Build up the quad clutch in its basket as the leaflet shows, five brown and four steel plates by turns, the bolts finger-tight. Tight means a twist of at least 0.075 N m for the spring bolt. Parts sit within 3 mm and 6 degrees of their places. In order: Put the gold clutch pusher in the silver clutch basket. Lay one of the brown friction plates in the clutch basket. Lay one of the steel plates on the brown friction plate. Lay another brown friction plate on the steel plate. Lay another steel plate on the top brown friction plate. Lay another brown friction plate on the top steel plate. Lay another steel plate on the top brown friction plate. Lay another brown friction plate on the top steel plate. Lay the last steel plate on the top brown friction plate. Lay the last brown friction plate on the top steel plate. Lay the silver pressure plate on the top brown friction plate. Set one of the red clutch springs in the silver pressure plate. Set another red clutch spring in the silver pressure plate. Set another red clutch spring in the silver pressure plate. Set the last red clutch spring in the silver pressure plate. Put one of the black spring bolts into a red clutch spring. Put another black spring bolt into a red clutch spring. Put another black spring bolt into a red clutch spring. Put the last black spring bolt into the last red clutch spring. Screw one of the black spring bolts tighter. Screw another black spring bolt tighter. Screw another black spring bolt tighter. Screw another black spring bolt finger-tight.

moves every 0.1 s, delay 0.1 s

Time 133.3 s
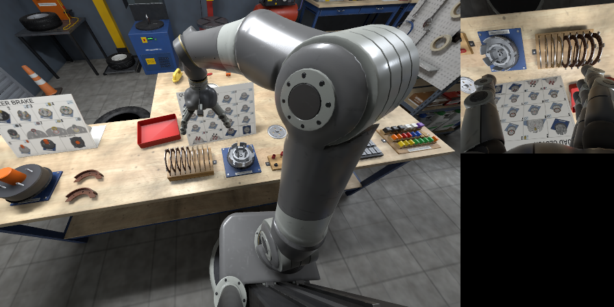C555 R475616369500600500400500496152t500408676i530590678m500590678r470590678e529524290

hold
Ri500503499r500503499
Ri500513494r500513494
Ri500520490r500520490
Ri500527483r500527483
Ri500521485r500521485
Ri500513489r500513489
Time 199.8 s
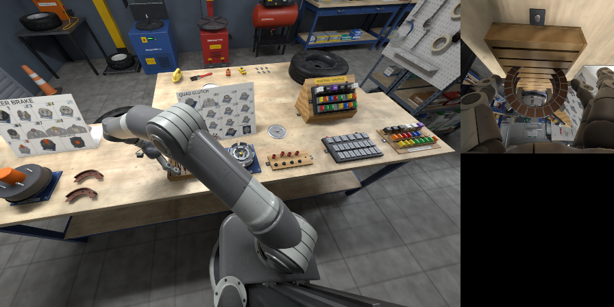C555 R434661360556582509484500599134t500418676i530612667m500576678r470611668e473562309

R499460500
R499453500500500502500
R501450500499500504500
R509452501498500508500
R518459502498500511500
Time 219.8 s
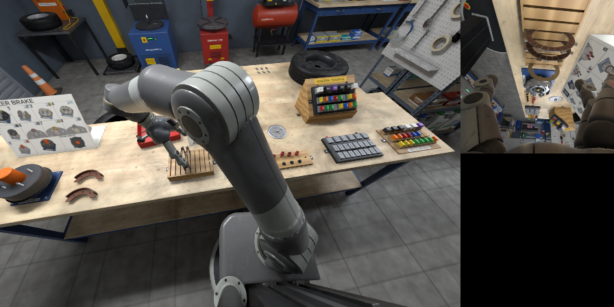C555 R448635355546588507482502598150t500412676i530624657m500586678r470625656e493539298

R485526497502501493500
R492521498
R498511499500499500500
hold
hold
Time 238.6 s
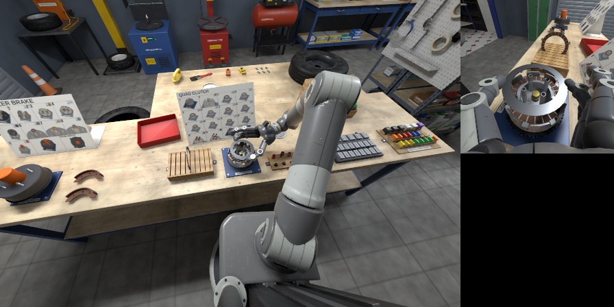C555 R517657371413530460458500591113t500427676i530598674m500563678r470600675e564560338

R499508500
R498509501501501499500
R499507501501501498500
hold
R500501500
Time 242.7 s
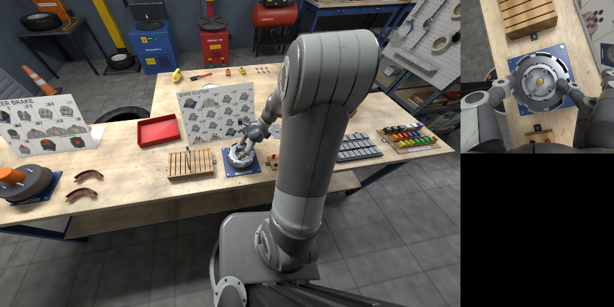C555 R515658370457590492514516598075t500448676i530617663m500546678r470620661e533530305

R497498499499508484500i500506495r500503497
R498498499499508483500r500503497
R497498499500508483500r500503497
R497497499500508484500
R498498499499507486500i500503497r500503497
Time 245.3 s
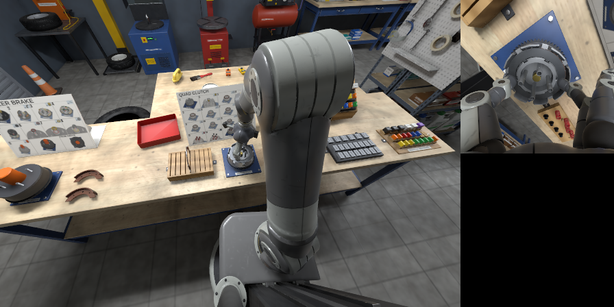C555 R515661371498600496542504591080t500447676i530619662m500550678r470625657e521528297

R500490500
R500492500
hold
hold
hold
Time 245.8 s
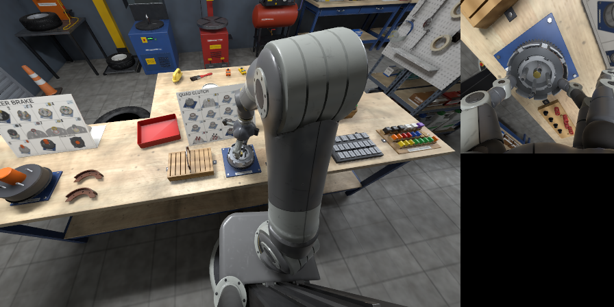C555 R515657371498600496542504591080t500447676i530619662m500550678r470625657e522527295

R499488500
R495476499500499499500t500496500m500504500
R483470495499496496500t500487500m500513500
R469470492499493492500t500479500m500520500
R457476491499490489500t500476500m500525500
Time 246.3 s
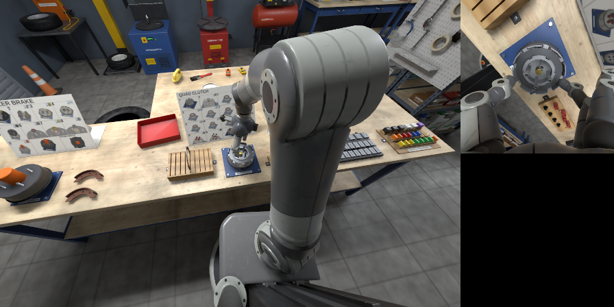C555 R511648370501600496539503592088t500443676i530619662m500555678r470625657e523525291

R451481489499489488500t500478500m500523499
R449485488498488487500t500486500m500515499e473505499
R449488487498487487500t500491500
R451491488499487487500t500493499m500502500
R453493489499488487500
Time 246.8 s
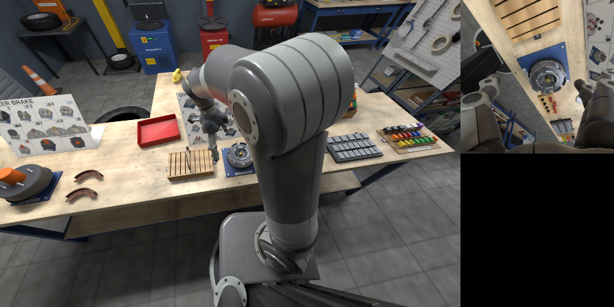C555 R487638364523597497520498598146t500416677i530619662m500585678r470625657e513527288

R454495489498488487500t500498499
R454498489498487487500
R455500489499487487500
R457503489499488487500
R461514490499490489500
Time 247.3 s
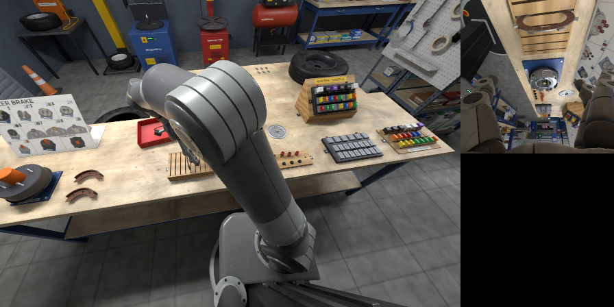C555 R460635357548587505493498600150t500412676i530619662m500586678r470625657e489538290

R467525492499492492500
R479526495499495495500
R491521498
R498511500
R500503500
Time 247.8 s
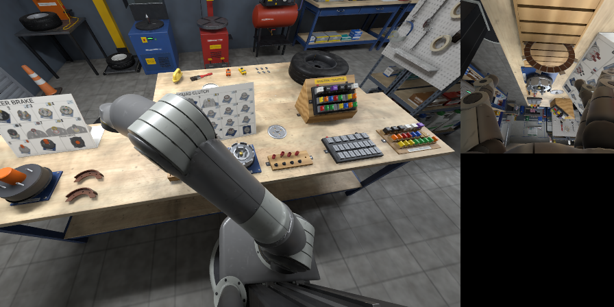C555 R448645354557582509483501599150t500412676i530619662m500586678r470625657e478547292

hold
hold
R500509500
R500517499501500501500
R500519499
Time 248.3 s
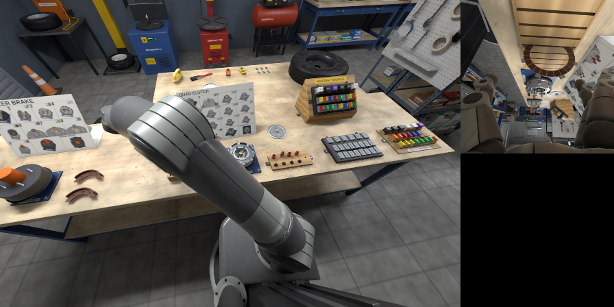C555 R447648354556582509484501599150t500412676i530619662m500586678r470625657e477548293

R500517500
R499516503
R498515506
R499513507
R500511507
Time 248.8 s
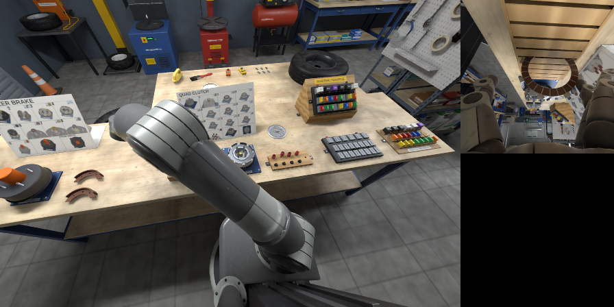C555 R447657356556582510484500599151t500412676i530619662m500587677r470625657e474551295

R499506512
R498503515m500498501
R498508511m500499500
R500515503
R500512500
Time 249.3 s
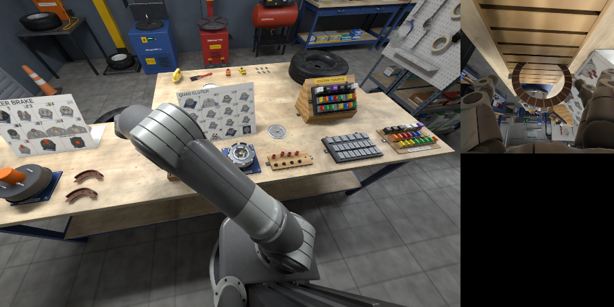C555 R446661361556582509484500599150t500412676i530619662m500585678r470625657e472555298

hold
hold
hold
hold
R500497504494500499500
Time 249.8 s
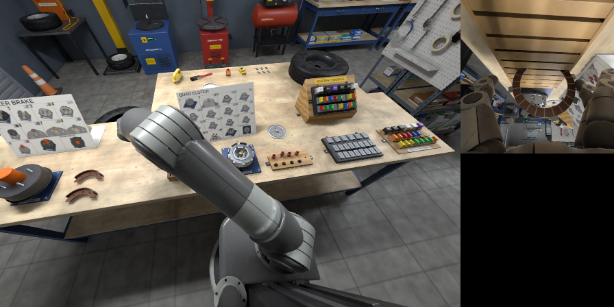C555 R446664361556582510483500599150t500412675i530619662m500585678r470625657e471557299

R500493508488500498500
R500493511485500497500
R500495510485500497500
R500504506490500498500
R500511503495500499500
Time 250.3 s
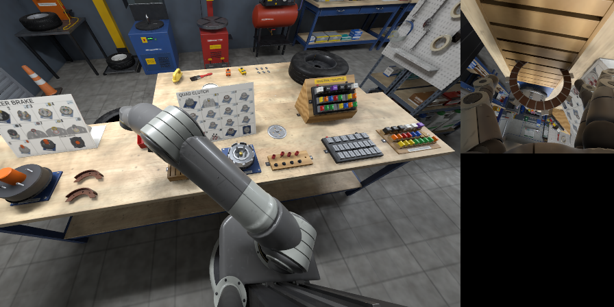C555 R446661365559580493483520597150t500412675i530619662m500585678r470625657e470564308

R500508500
R500503500
hold
Rt500505500m500495500
Rt500513500m500487500
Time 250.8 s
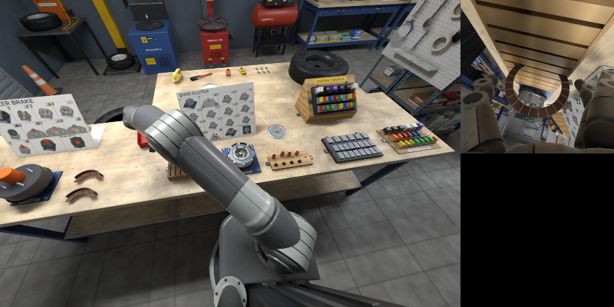C555 R446665366560579490484525596147t500413676i530619662m500584678r470625657e469568311

Rm500488500
Rt500509500m500488500
Rt500498501i500505495m500496501r500498501
Rt500498502i500502498m500495502r500494506
Rt500500502i500501500r500493506
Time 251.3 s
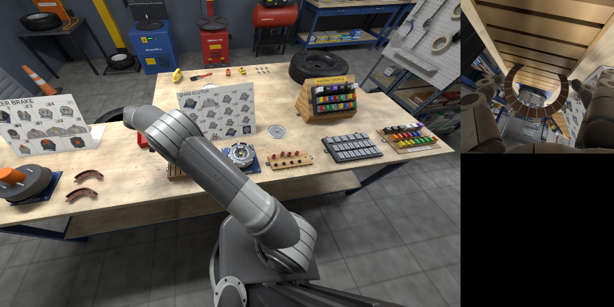C555 R446665366560580490484525596136t500417676i530618663m500576678r470623658e469568310

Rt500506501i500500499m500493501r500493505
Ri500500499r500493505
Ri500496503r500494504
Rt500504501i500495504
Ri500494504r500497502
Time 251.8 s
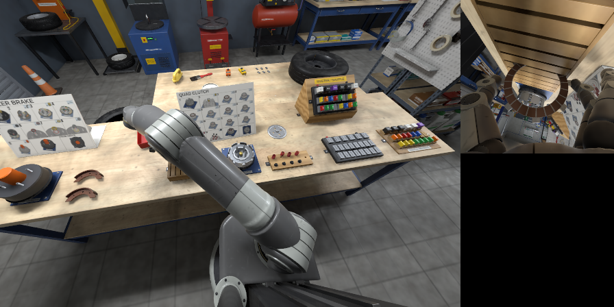C555 R446665366560580490484525596134t500419676i530616664m500576678r470613666e469568311

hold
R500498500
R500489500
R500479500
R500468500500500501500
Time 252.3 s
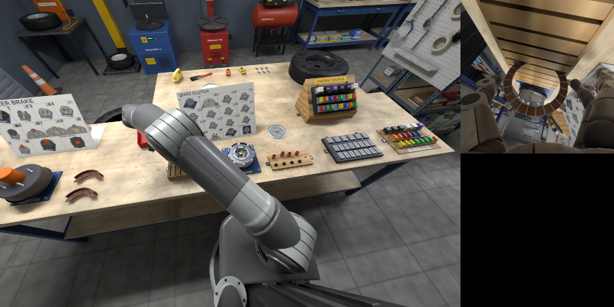C555 R446661366560580490484525596134t500418676i530611667m500576678r470611667e469567310

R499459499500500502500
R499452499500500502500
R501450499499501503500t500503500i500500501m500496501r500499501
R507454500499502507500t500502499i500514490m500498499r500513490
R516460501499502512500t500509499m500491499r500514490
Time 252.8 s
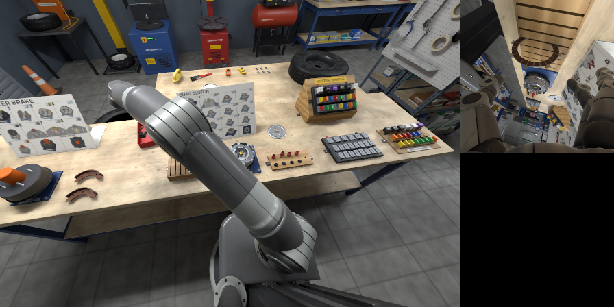C555 R445638365555583489483524596123t500423677i530612667m500569679r470611667e475557306

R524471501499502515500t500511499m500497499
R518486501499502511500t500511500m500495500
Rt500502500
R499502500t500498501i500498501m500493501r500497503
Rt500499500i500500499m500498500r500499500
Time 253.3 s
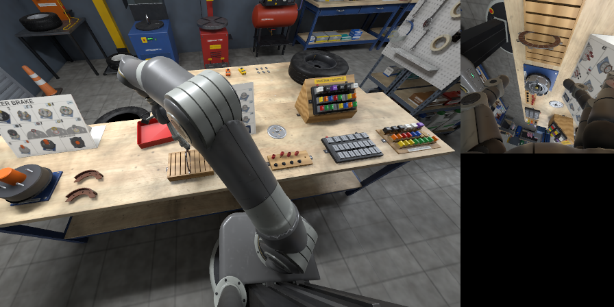C555 R452628365539591487481522596106t500432676i530624657m500562678r470625657e490543303

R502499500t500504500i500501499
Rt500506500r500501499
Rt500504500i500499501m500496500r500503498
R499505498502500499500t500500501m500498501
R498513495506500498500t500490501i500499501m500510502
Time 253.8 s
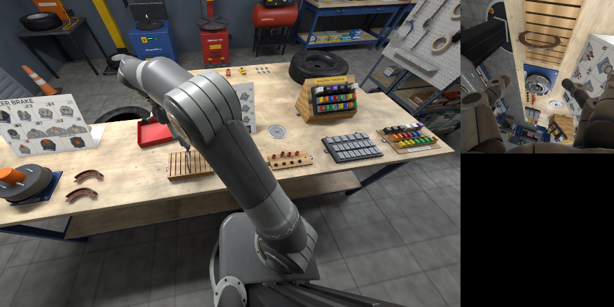C555 R452629365540591488482521596099t500435677i530623658m500558678r470622659e489543302

R495519492508500496500t500480500i500501499m500524500r500502498
R494522491510500495500i500502499m500525499
R495524491511500495500t500488499
R495523491510500496500t500493499
R495523491510500496500t500494499
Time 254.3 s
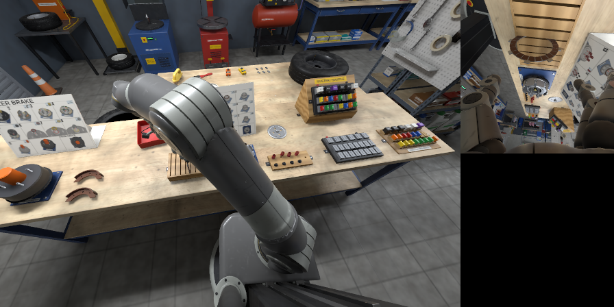C555 R450640362547588502483506598145t500416677i530625657m500585678r470624657e485543298

R495524491510500496500t500496499
R495524492510500496500t500499500
R495522493508500496500
R497520495506500497500
R498516497504500499500
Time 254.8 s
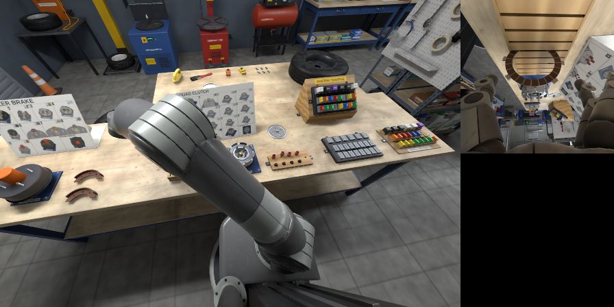C555 R447653358554582517484490598150t500412676i530625657m500585678r470624657e477548292

R499513498502500500500
R500513498501500500500
R500513499
R500513500
R501513500
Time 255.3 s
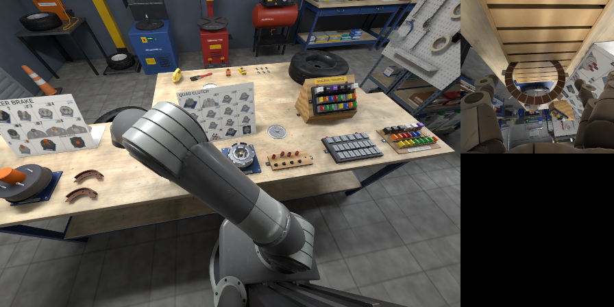C555 R447660357555581519484488598150t500412676i530625657m500585678r470624657e475550292

R501512500
R500508500
R500504500
hold
hold
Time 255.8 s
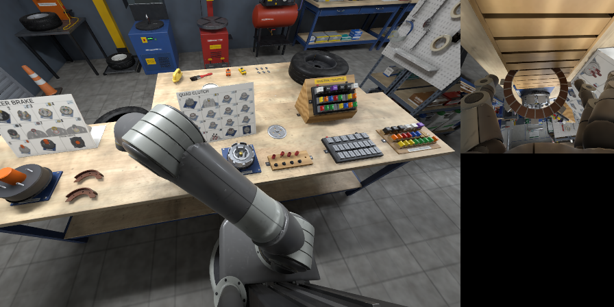C555 R447665357555581519484488598150t500412676i530625657m500585678r470624657e473552293

hold
R500499500
R500498500500500499500t500504500m500496500
Rt500512500m500489500
Rm500489500
Rt500509499m500489499
Rt500497500i500499501m500497501r500499501
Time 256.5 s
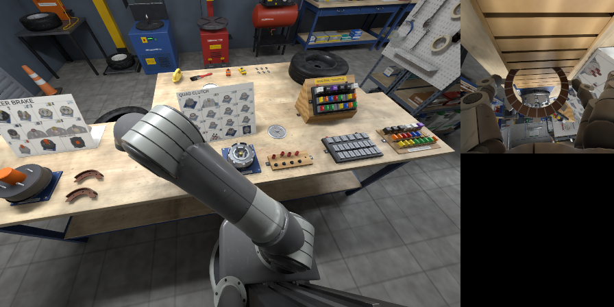C555 R447664357555581519484488598134t500420676i530625657m500578678r470624657e473552293

Rt500498501i500495504m500496502r500495505
Ri500494505r500493506
Rt500506501i500493506m500494501r500493505
Ri500492506r500496503
Rr500495504
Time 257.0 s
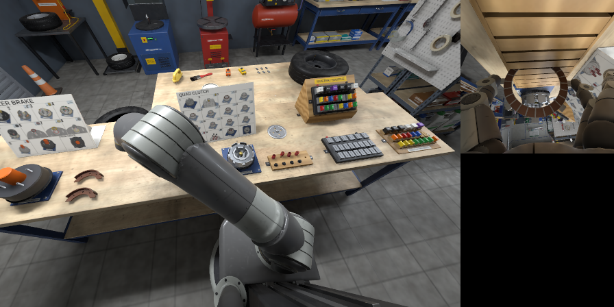C555 R447664357555581519484488598135t500418676i530619662m500576679r470618663e473552293

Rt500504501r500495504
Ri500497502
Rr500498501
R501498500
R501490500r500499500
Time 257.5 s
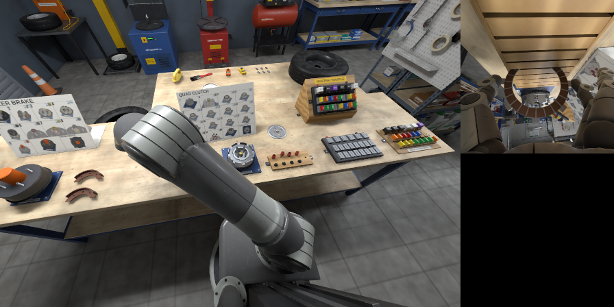C555 R447664357555581519484488598134t500419676i530611667m500577678r470611667e473552293

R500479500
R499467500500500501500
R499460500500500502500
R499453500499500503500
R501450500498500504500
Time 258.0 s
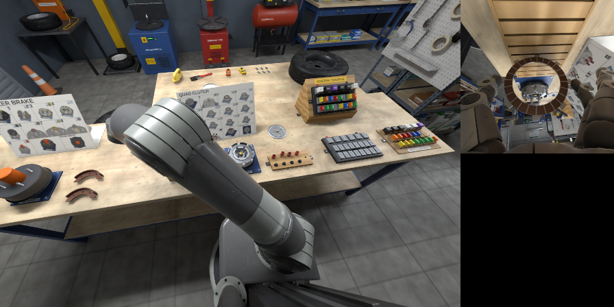C555 R447649357553582519484488598134t500419676i530611667m500576678r470610667e480544290

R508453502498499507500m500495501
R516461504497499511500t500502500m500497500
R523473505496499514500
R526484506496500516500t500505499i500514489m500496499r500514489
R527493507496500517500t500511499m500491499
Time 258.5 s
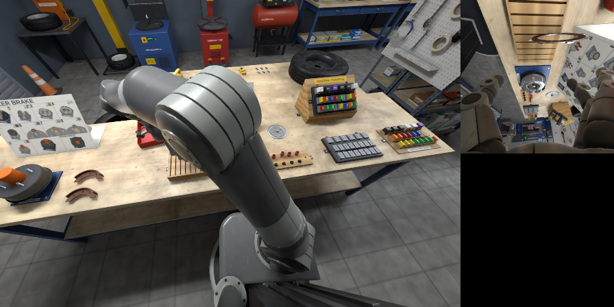C555 R452629358538591516484489598123t500423677i530611667m500569679r470611667e497533287

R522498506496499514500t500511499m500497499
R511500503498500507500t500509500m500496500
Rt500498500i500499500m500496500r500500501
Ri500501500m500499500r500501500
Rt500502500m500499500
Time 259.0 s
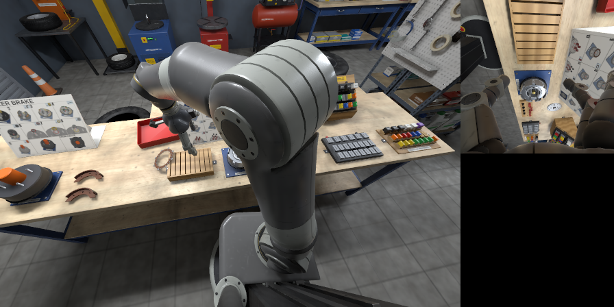C555 R460627360520597512485491598105t500434676i530624657m500562678r470625657e511527284

Rt500506500
Rt500505500i500498502m500494500r500499501
R494501502501504500500t500505500i500500501m500495500r500499500
R486502504503511499500t500511500m500488500
R480504507504515498500m500488498r500501499
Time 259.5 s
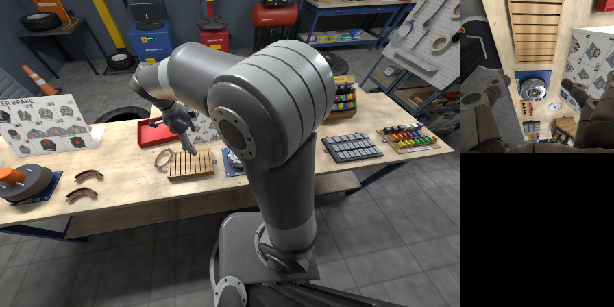C555 R458628361521597512490490599096t500437676i530625657m500557678r470622659e507528286

R476505508505517498500t500509500m500488495
R476504508505518498500t500506500m500488487
R477503508505517498500t500506499m500487484
R477504508505517498500t500510492m500489488
R476505508505517498500t500512487m500491495
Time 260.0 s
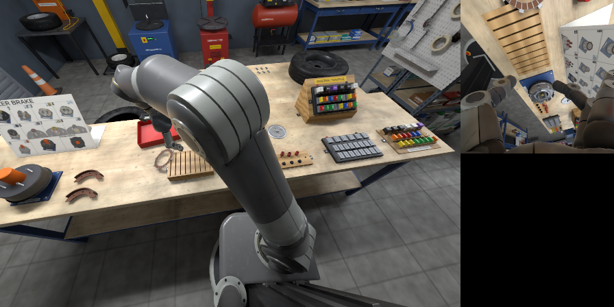C555 R447629365528595512519482596065t500448676i530623658m500536666r470622659e495534290

R476504508505518498500t500513484m500498499
R477504509505518499500t500511488m500496500
R477504508505517499500t500508493
R477504508505517498500t500505498
R476505508505517498500t500501503m500496499r500502498
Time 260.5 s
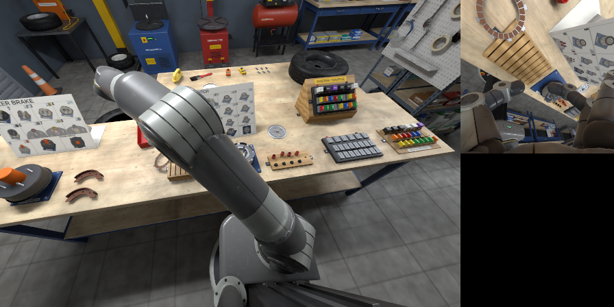C555 R433632370536593510552471580036t500468657i530623659m500527660r470623659e477550297

R477505509505517498500t500501503i500499501m500487494r500499501
R478507509505518498500t500498500i500502498m500501500r500502498
R477511509504518498500t500503499m500504502r500503497
R480522508504515499500t500502499m500507503
R484533506503512499500r500504496
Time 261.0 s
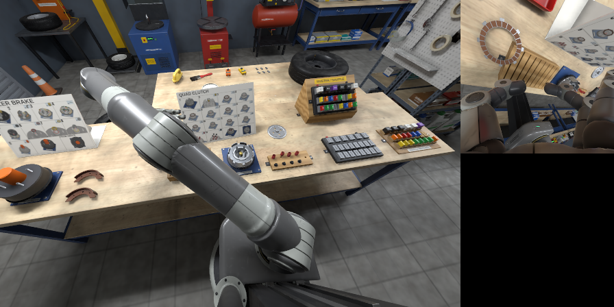C555 R421635374542591505573463558032t500469658i530623659m500524659r470622660e466567305

R491539504502507499500i500503497
R496543502501503500500
R500537500
R501527500
R500515500
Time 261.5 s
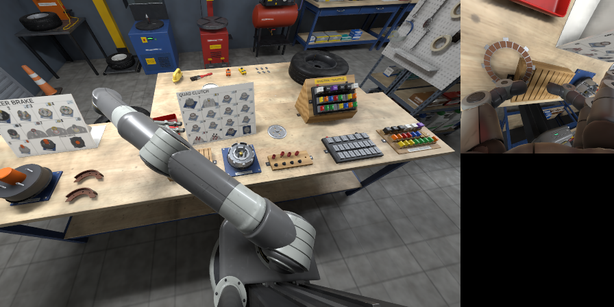C555 R417655375544590503579460547033t500470658i530622659m500527660r470622660e460581309

R500505500
R500500500
hold
hold
R499502502498495500500
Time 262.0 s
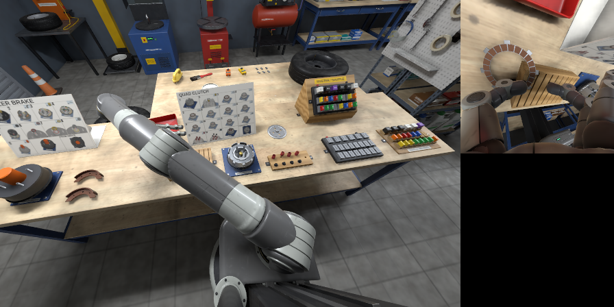C555 R417660375543590503579460547033t500470658i530622659m500527660r470622660e460582309

R498504503496490500500
R497507505494486499500
R496508506493484499500
R495509505493483499500
R495508505493483499500
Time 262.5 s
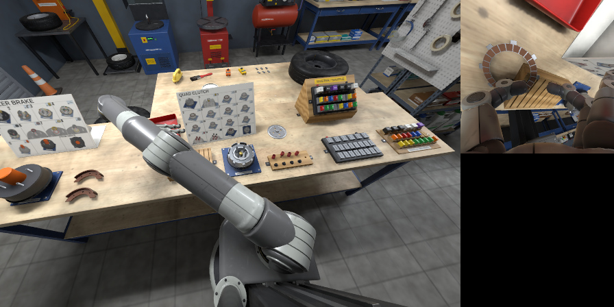C555 R415663378544590504565465567033t500470658i530622659m500527660r470622660e459587312

R495509505493483499500
R495509506493483500500
R496509506493483500500
R496508506493484499500
R496509505494486499500
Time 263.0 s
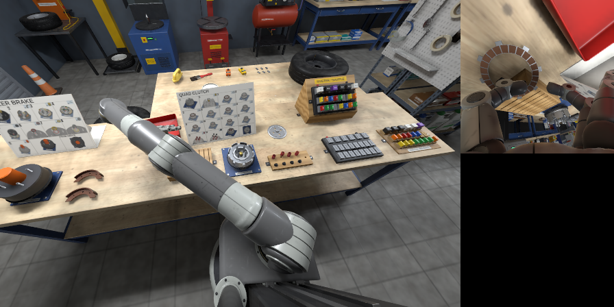C555 R413667381543590506541474587033t500470658i530622659m500527660r470622660e459594315

R498511505495488500500
R501511503497492500500
R504512502499496500500
R504512501
R504510500
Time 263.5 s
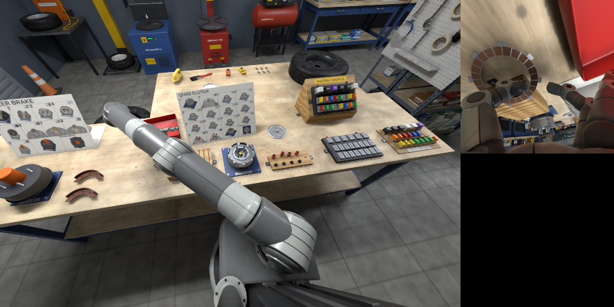C555 R412673383543590507523481595033t500470658i530622659m500527660r470622660e459598317

R503507500500500500500
R501503500
hold
Rt500505500i500502498m500495500r500503497
hold
